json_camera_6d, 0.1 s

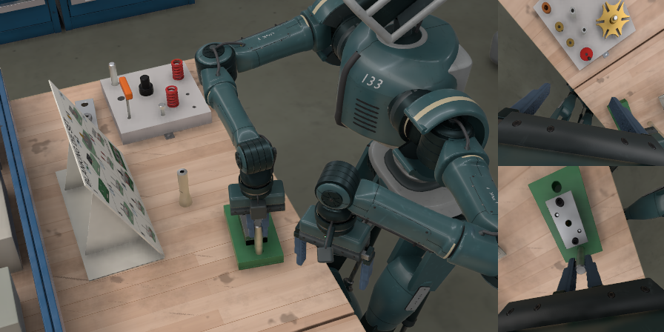R 19 135 1715, 4 74 67, 100 -9 4, 17. L 147 182 1432, 3 73 68, -88 -31 37, 110. Base. Camera 1343, -3 -74 -67
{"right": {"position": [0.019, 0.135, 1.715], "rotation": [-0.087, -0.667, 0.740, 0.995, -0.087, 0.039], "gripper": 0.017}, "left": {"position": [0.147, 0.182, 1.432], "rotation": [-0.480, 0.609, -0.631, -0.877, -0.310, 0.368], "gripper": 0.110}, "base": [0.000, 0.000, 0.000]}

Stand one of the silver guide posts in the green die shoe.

{"right": {"position": [0.019, 0.135, 1.715], "rotation": [-0.087, -0.667, 0.740, 0.995, -0.087, 0.039], "gripper": 0.030}, "left": {"position": [0.147, 0.182, 1.432], "rotation": [-0.480, 0.610, -0.631, -0.877, -0.310, 0.368], "gripper": 0.110}, "base": [0.000, 0.000, 0.000]}
